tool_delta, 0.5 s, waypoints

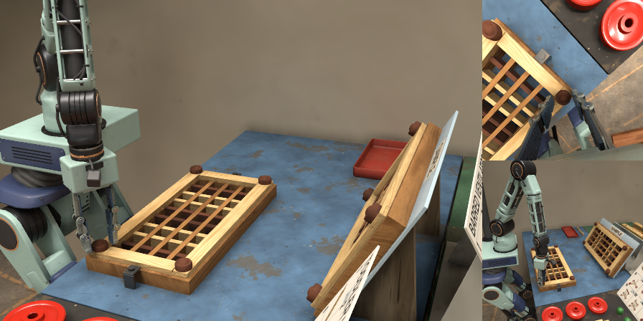R -310 588 1028, 0 100 0, -81 0 -58, 44. Base. Camera 658, -1 38 92, 100 3 0

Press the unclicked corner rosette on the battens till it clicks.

R500501468500500500536 B500500500
